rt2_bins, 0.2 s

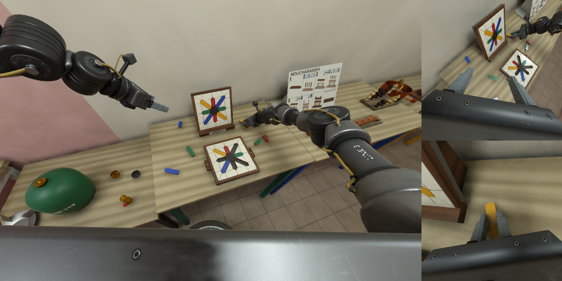R 769 -207 825, 52 39 -76, 59 -81 -1, 22. L 535 203 1155, 47 -43 -77, -67 -74 0, 80. Base. Head 1 53. Camera 124 1 1487, 60 1 -80, 2 -100 0

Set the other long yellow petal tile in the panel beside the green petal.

0 127 128 133 128 128 128 226 128 128 128 128 128 128 70 128 128 128 128 128
